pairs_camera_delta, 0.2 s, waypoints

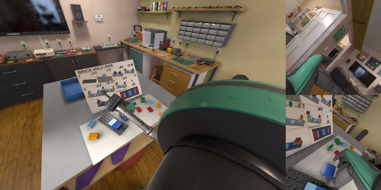R -113 112 647, -19 70 69, 59 -47 65, 38, tips 15 10 125, 15 84 126, 7 43 74, -10 40 66, -21 39 59. L -488 254 -148, -31 -58 75, 92 2 40, 96, tips 15 12 123, 21 -106 124, 4 -106 125, -13 -107 122, -28 -104 102. Base. Head -51 36. Camera 554, 4 -79 -62

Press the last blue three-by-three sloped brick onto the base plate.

R: position x=+3 y=-1 z=+3 rotation rx=-0.4 ry=+0.4 rz=-0.6 thumb thumb_x=+0 thumb_y=+0 thumb_z=+0 index index_x=+0 index_y=+0 index_z=+0 ring ring_x=+0 ring_y=+0 ring_z=-1 little little_x=-1 little_y=+0 little_z=+0 | L: position x=+0 y=+0 z=+0 | base forward=+0 left=+0 turn_left=+0.0
